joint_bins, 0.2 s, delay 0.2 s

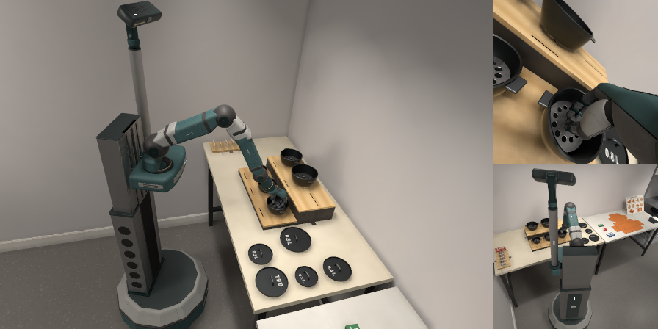R joints -8 55 100 -12 -1, 648 100 65, 0 -1 -100, 99 16 0, 4, tips 15 36 124, 24 56 126, 6 54 125. Torso joints 753. Base. Camera 538 -1120 1151, -5 82 -57, 99 11 7

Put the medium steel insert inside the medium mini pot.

128 119 131 134 128 54 128 127 128 128 130 128 128 133 128 128 128 128 128
